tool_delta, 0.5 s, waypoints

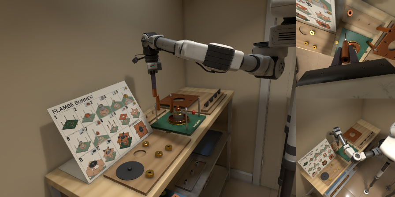R 6 251 971, 0 100 0, 1 0 100, 21. Base. Camera 482, -3 31 95, 100 10 0

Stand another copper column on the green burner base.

R500500594500500500479
